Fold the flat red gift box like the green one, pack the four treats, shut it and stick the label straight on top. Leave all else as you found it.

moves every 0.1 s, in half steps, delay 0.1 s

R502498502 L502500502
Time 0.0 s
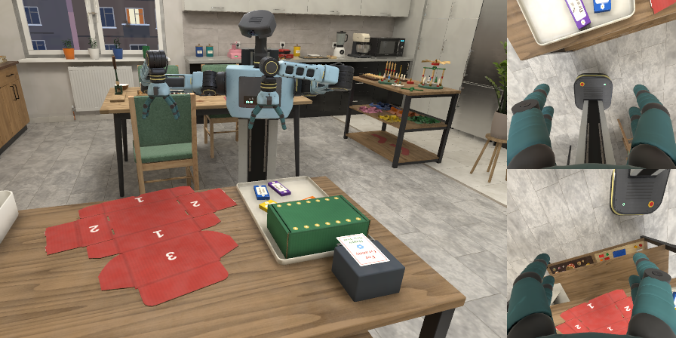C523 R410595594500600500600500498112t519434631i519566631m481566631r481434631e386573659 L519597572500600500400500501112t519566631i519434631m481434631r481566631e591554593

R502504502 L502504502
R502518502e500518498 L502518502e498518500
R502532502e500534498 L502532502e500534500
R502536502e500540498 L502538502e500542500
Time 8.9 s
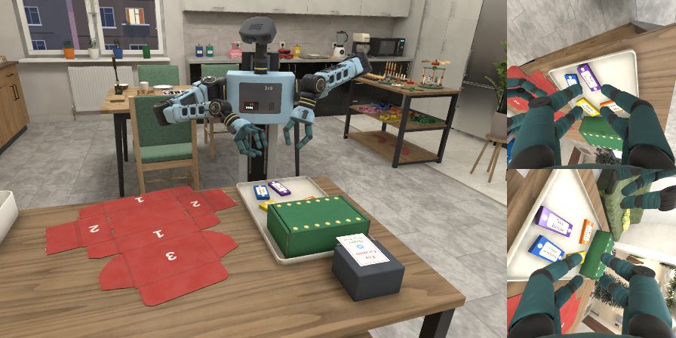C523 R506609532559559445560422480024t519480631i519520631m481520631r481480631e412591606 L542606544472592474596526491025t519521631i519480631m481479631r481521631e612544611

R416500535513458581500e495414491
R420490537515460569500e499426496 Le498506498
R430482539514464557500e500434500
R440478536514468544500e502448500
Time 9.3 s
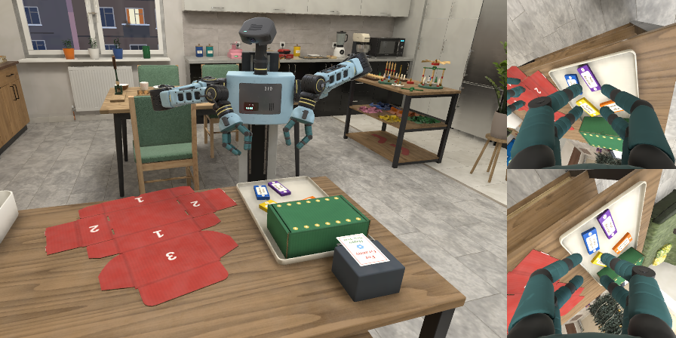C523 R491609539538584462590457495024t519480631i519520631m481520631r481480631e411577606 L542606544472593474596526491025t519521631i519480631m481479631r481521631e612545611

R453478532514472532500e502456502
R464482525511480524500
R477488517508486515500
hold
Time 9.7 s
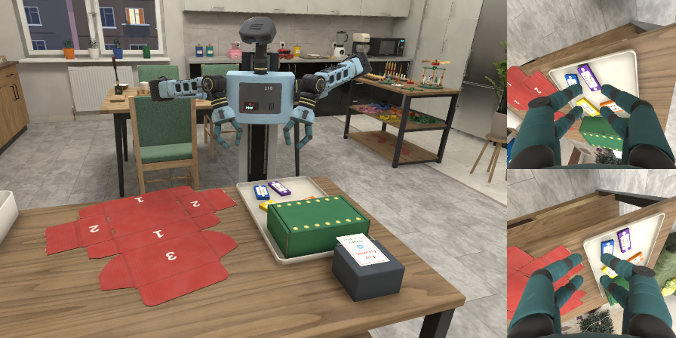C523 R484606544528592472596472505024t519480631i519520631m481520631r481480631e410571607 L542606544472592474596526491025t519521631i519480631m481479631r481521631e612544611

hold
R500498502
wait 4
R501498504
hold
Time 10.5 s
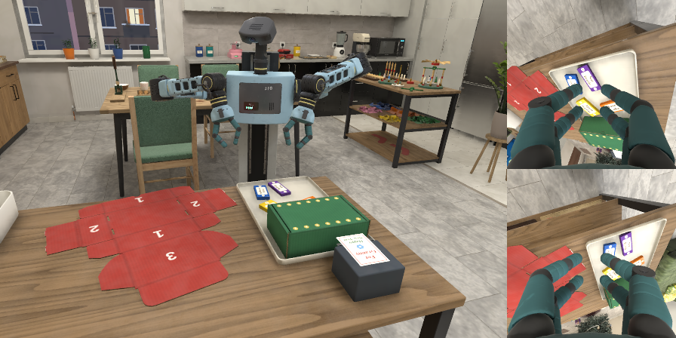C523 R483606544527592473596474506024t519480631i519520631m481520631r481480631e411571606 L542606544472592474596526491025t519521631i519480631m481479631r481521631e612544611

hold
hold
B500499500
B502495502
B504488504
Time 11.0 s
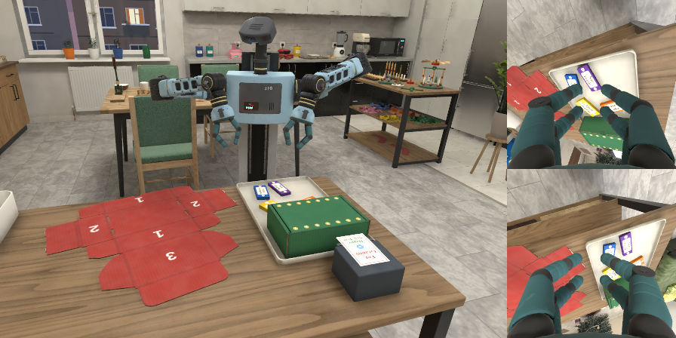C523 R483606544527592473596474506024t519480631i519520631m481520631r481480631e410571606 L542606544472592474596526491025t519521631i519480631m481479631r481521631e611544611

B507479506
B509472508
B511465511
B514459512
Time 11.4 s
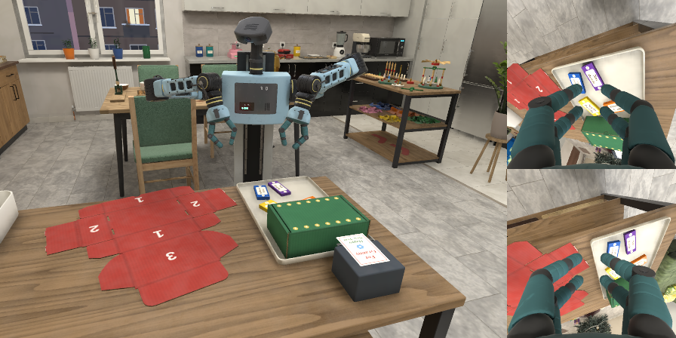C523 R478606541527593474596474508024t519480631i519520631m481520631r481480631e404571602 L537606542472592474596527493025t519521631i519480631m481479631r481521631e605544610

B516453514
B517449516
B519444518
B521440518
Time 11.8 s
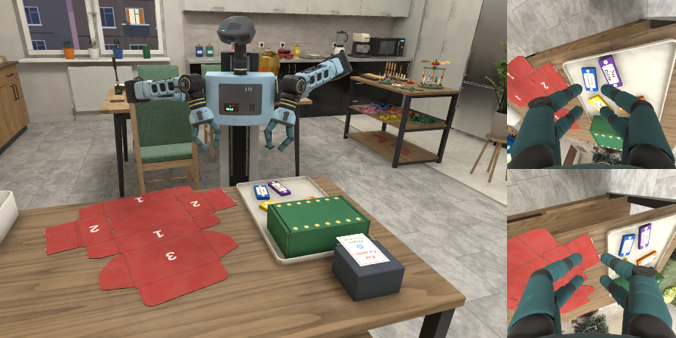C523 R462606532529592475596474513024t519480631i519520631m481520631r481480631e382571587 L520606536474592472596527498025t519521631i519480631m481479631r481521631e583544607

B522436519
B522434520
B523433521
B523432521
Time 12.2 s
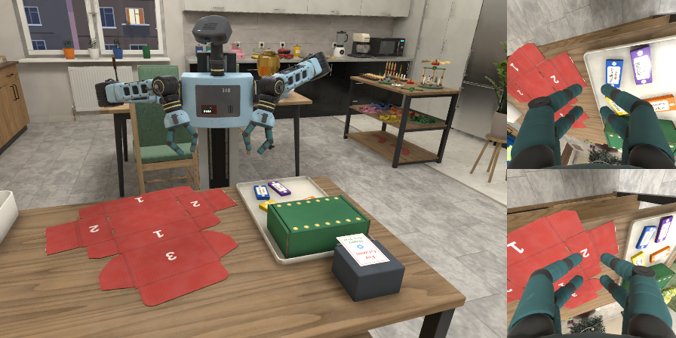C523 R445606521530592477595474517024t519480631i519520631m481520631r481480631e365571575 L503606528475592471596526502025t519521631i519480631m481479631r481521631e564544603

B523432520
B522433520
B522435520
B521438519
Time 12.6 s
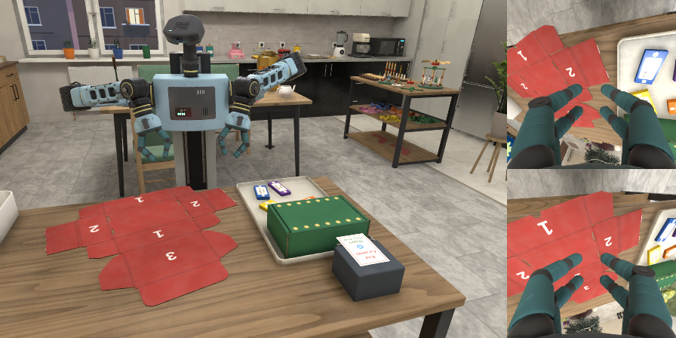C523 R425606507532592479594473523024t519480631i519520631m481520631r481480631e342571556 L483606517477593470596526508025t519521631i519480631m481479631r481521631e540544596

B520441518
B519445517
B517450515
B515456513
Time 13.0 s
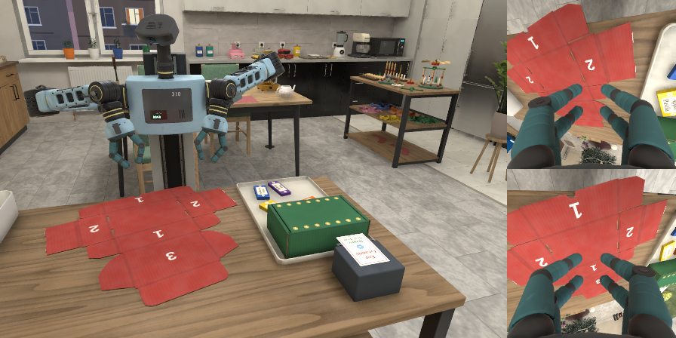C523 R408606494533592480592473528024t519480631i519520631m481520631r481480631e323571538 L465606507479593468596526514025t519521631i519480631m481479631r481521631e518544589

B513462512
B510469510
B508476508
B506482505
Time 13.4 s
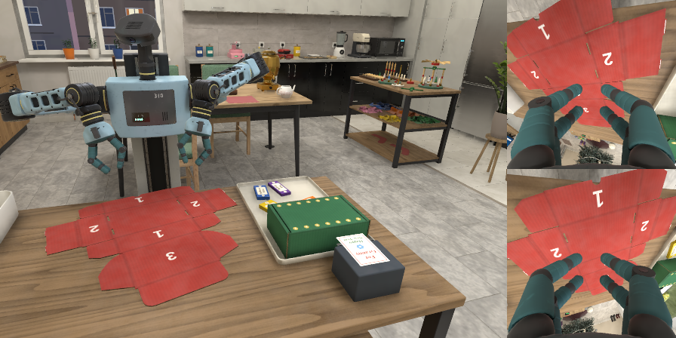C523 R398606485534592482591473532024t519480631i519520631m481520631r481480631e311571525 L454606500480593468595526517025t519521631i519480631m481479631r481521631e504544584

B503490503
hold
hold
hold
